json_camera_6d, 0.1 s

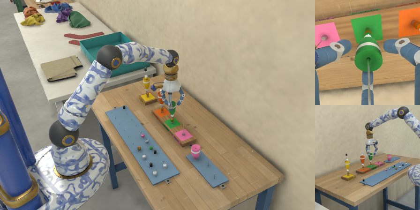R 71 -4 1479, 5 82 57, 20 -57 80, 51, tips 0 -34 147, 29 17 147, -29 17 146. Base. Camera 979, -5 -82 -57
{"arm": {"position": [0.071, -0.004, 1.479], "rotation": [-0.978, -0.080, 0.194, 0.204, -0.568, 0.798], "gripper": 0.051, "thumb": [0.000, -0.034, 0.147], "index": [0.029, 0.017, 0.147], "middle": [-0.029, 0.017, 0.146]}, "base": [0.000, 0.000, 0.000]}

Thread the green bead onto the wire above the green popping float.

{"arm": {"position": [0.069, -0.013, 1.465], "rotation": [-0.978, -0.080, 0.194, 0.204, -0.568, 0.797], "gripper": 0.052, "thumb": [0.000, -0.034, 0.147], "index": [0.029, 0.017, 0.147], "middle": [-0.030, 0.017, 0.146]}, "base": [0.000, 0.000, 0.000]}
